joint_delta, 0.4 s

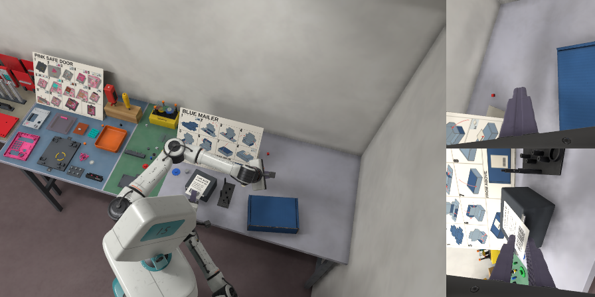R joints 34 -7 -83 95 -7 -56 149, 369 291 85, 54 70 -47, -45 -23 -86, 20. L joints 95 24 -95 82 -122 71 31, 682 129 210, 63 7 -78, -41 -82 -40, 0. Torso joints 379. Base. Camera 31 -405 1696, 32 44 -84, 83 -56 2

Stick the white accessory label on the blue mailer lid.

R498499498497493502500480 L500500500500500499499501 B500500500
